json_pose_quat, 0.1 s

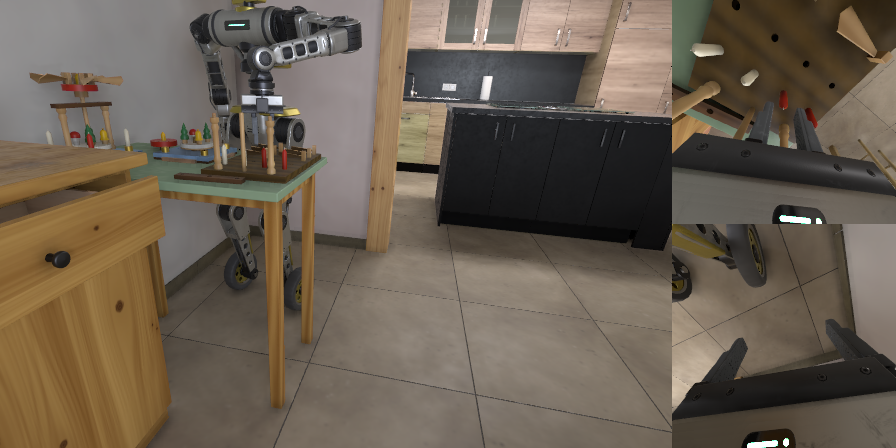R -143 -290 469, -7 5 -100, 6 -100 -5, 110. L 432 358 877, 0 0 -100, -61 79 0, 30. Base. Camera 1265 1021 1032, -83 -42 -36, -47 88 4
{"right": {"position": [-0.143, -0.290, 0.469], "rotation": [0.024, -0.999, -0.030, 0.036], "gripper": 0.110}, "left": {"position": [0.432, 0.358, 0.877], "rotation": [0.000, -0.324, 0.946, 0.000], "gripper": 0.030}, "base": [0.000, 0.000, 0.000]}

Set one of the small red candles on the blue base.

{"left": {"position": [0.432, 0.358, 0.866]}}
